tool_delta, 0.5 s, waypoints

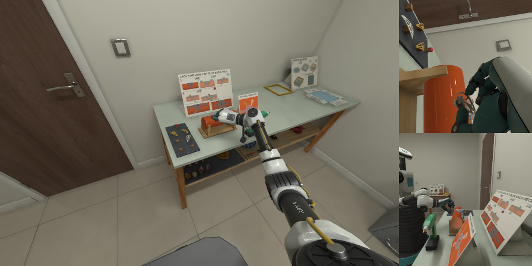R 118 477 636, -35 61 72, -91 -41 -9, 11, tips 18 28 106, 18 64 108, 6 44 69, -10 41 61, -21 40 55. Base. Camera 594, 2 68 73, 100 -3 0

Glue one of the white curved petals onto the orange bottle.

R501500506502509499498t500500499i500498498m500500500r500500500l500500500 B500500500
